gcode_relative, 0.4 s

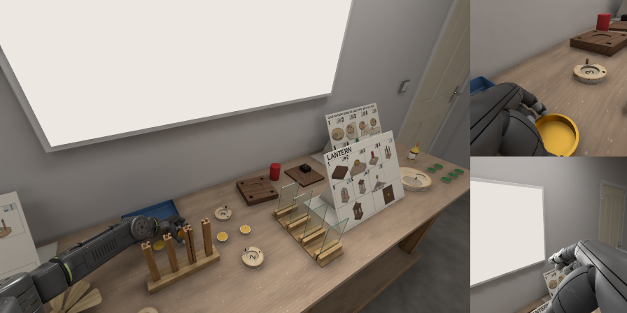R 509 -215 674, 37 69 -62, 92 -19 33, 81, tips 13 -10 103, 18 89 104, 3 89 105, -11 90 102, -24 88 86. L 569 379 19, 17 -54 -82, -95 -31 0, 35, tips 13 -6 105, 13 -71 106, 6 -37 55, -8 -33 50, -18 -33 45. Base. Head 20 31. Camera 138 31 663, 80 29 -52, 34 -94 0

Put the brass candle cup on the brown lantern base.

T2 G91 G1 X-0.5 Y-0.2 Z67.7 A0.0 B0.0 C0.0 S20.0
T2 M100 (middle) 0.0 -1.0 -1.6
T2 M100 (ring) 0.1 -0.8 -1.2
T2 M100 (little) -0.4 -1.0 -0.8
